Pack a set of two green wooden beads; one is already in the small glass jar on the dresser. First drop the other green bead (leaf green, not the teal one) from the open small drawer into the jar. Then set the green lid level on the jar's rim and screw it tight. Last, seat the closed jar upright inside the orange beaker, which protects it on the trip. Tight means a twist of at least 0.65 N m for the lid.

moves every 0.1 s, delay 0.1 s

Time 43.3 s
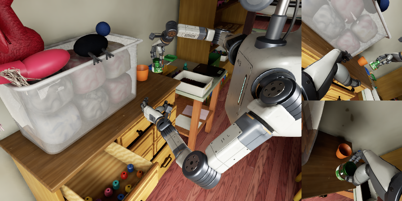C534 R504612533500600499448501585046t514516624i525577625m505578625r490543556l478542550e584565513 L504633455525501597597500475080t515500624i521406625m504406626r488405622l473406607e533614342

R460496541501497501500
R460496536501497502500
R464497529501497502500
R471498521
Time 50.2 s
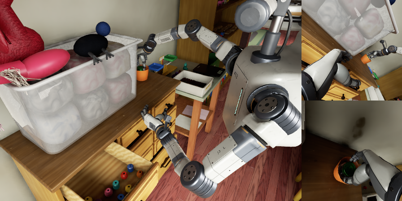C534 R483635556499600500443500582065t516508625i524583625m507593626r490540566l479539560e552563504 L504644455525501597597500475080t515500624i521406625m504406626r488405622l473406607e533625342

R502464499t499511500i500495500m499496500l500500499
R513465493500501500500t499503500i500499500m500498500l500500499
R527472485t500504500i500498500m500497500e543488514
R534481481t500499500i500501500m500498500e553507519
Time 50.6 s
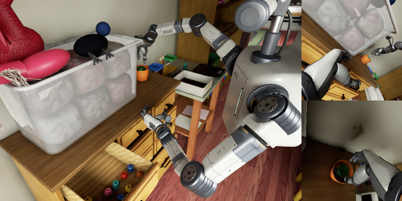C534 R485621555499600500443500582056t515513624i524580625m506589626r490540566l479539559e558556505 L504644455525501597597500475080t515500624i521406625m504406626r488405622l473406607e533625342

R535486479500500499500t500494501i500507501m500503500l500500501e554527518
R529491480t500486500i500514500m500509500e539541514
R520494485t500486500i500514500m500510500e525539507
R513497492499501500500e512526503
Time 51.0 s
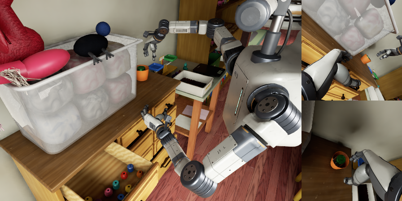C534 R498614545499600500443499582068t515506625i524588626m506591626r490540566l479539560e580565512 L504644455525501597597501475080t515500624i521406625m504406626r488405622l473406607e533625342

hold
R502500499500500499500
R501501500
hold
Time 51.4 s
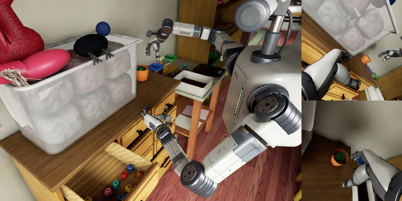C534 R501613543499600500443500582085t515497625i524597626m506597626r490540566l479539560e583572513 L504644455525501597597500475080t515500624i521406625m504406626r488405622l473406607e533625342

hold
hold
hold
hold
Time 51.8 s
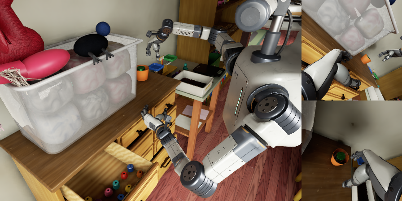C534 R501613543500600500443500582085t515497625i524597626m506597626r490540566l479539560e583572513 L504644455525501597597500475080t515500624i521406625m504406626r488405622l473406607e533625342

hold
hold
hold
hold
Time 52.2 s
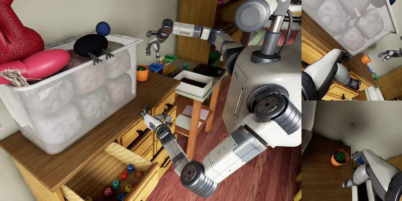C534 R501613543500600500443500582085t515497625i524597626m506597626r490540566l479539560e583572513 L504644455525501597597500475080t515500624i521406625m504406626r488405622l473406607e533625342

done
